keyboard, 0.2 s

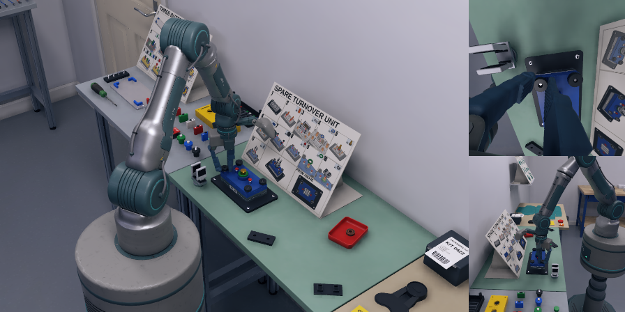R -52 1290 1739, 0 100 0, 98 0 19, 22. Base. Camera 2218, -1 58 81, 100 2 0

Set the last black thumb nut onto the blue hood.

> r2 w3 q12 z15
